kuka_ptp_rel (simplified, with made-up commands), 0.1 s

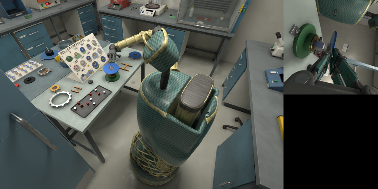R joints 117 46 46 91 13 -93 -24, 666 -183 110, -62 78 -8, -5 6 100, 6. Torso joints 464. Base. Camera -162 536 837, 38 -56 -74, -82 -57 2

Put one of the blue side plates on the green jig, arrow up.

GRIP(0.0)
